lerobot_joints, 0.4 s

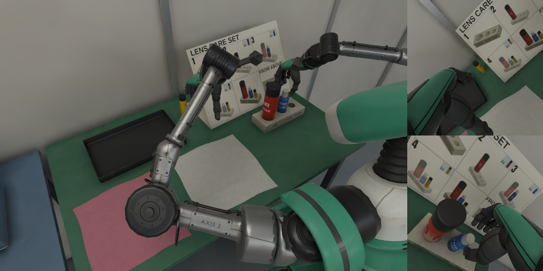R joints 132 46 -94 107 80 -75 56, 582 -104 137, 0 0 -100, 99 15 0, 46, tips 15 16 124, 21 77 125, 4 77 125, -12 77 122, -28 79 109. L joints 122 62 -66 114 82 -97 49, 521 227 222, 0 0 -100, -100 0 0, 96, tips 15 12 123, 21 -106 124, 4 -106 125, -13 -107 122, -28 -104 102. Torso joints 113. Base. Camera -33 470 707, 65 -26 -71, -40 -92 -3
{"right_j1.pos": 132.0, "right_j2.pos": 45.7, "right_j3.pos": -94.5, "right_j4.pos": 107.3, "right_j5.pos": 79.6, "right_j6.pos": -75.0, "right_j7.pos": 55.6, "right_grip.pos": 48, "right_thumb_x.pos": 15.2, "right_thumb_y.pos": 16.1, "right_thumb_z.pos": 124.4, "right_index_x.pos": 21.5, "right_index_y.pos": 77.0, "right_index_z.pos": 125.4, "right_middle_x.pos": 4.1, "right_middle_y.pos": 77.3, "right_middle_z.pos": 125.1, "right_ring_x.pos": -12.3, "right_ring_y.pos": 77.5, "right_ring_z.pos": 121.8, "right_little_x.pos": -27.9, "right_little_y.pos": 79.4, "right_little_z.pos": 109.2, "left_j1.pos": 122.5, "left_j2.pos": 62.3, "left_j3.pos": -66.1, "left_j4.pos": 113.6, "left_j5.pos": 82.0, "left_j6.pos": -97.4, "left_j7.pos": 48.6, "left_grip.pos": 100, "left_thumb_x.pos": 15.1, "left_thumb_y.pos": 12.0, "left_thumb_z.pos": 123.1, "left_index_x.pos": 21.1, "left_index_y.pos": -105.7, "left_index_z.pos": 124.2, "left_middle_x.pos": 4.0, "left_middle_y.pos": -106.2, "left_middle_z.pos": 125.3, "left_ring_x.pos": -12.5, "left_ring_y.pos": -106.9, "left_ring_z.pos": 121.5, "left_little_x.pos": -28.1, "left_little_y.pos": -104.4, "left_little_z.pos": 102.2, "t1.pos": 113.4, "forward.pos": 0.0, "left.pos": 0.0, "turn_left.pos": 0.0}

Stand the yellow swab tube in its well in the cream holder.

{"right_j1.pos": 133.4, "right_j2.pos": 45.2, "right_j3.pos": -95.0, "right_j4.pos": 106.5, "right_j5.pos": 80.9, "right_j6.pos": -75.1, "right_j7.pos": 55.1, "right_grip.pos": 48, "right_thumb_x.pos": 15.2, "right_thumb_y.pos": 16.2, "right_thumb_z.pos": 124.4, "right_index_x.pos": 21.4, "right_index_y.pos": 77.1, "right_index_z.pos": 125.4, "right_middle_x.pos": 4.2, "right_middle_y.pos": 76.7, "right_middle_z.pos": 125.0, "right_ring_x.pos": -12.3, "right_ring_y.pos": 77.5, "right_ring_z.pos": 121.8, "right_little_x.pos": -27.9, "right_little_y.pos": 79.6, "right_little_z.pos": 109.2, "left_j1.pos": 122.4, "left_j2.pos": 62.3, "left_j3.pos": -66.2, "left_j4.pos": 113.5, "left_j5.pos": 81.9, "left_j6.pos": -97.3, "left_j7.pos": 48.5, "left_grip.pos": 100, "left_thumb_x.pos": 15.1, "left_thumb_y.pos": 12.0, "left_thumb_z.pos": 123.1, "left_index_x.pos": 21.1, "left_index_y.pos": -105.7, "left_index_z.pos": 124.2, "left_middle_x.pos": 4.0, "left_middle_y.pos": -106.2, "left_middle_z.pos": 125.3, "left_ring_x.pos": -12.5, "left_ring_y.pos": -106.9, "left_ring_z.pos": 121.5, "left_little_x.pos": -28.1, "left_little_y.pos": -104.4, "left_little_z.pos": 102.2, "t1.pos": 113.6, "forward.pos": 0.0, "left.pos": -0.1, "turn_left.pos": 0.0}
